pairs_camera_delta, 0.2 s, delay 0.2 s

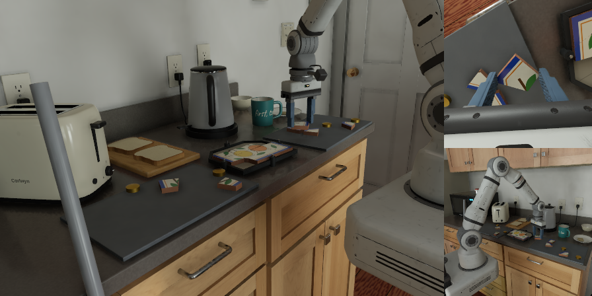R 232 -80 1096, 4 95 32, -88 19 -44, 62. Base. Camera 351, -4 -95 -32

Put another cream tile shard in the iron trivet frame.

position x=-92 y=+19 z=-31 rotation rx=-2.0 ry=-42.1 rz=-13.8 grip=-6 | base forward=+0 left=+0 turn_left=+0.0
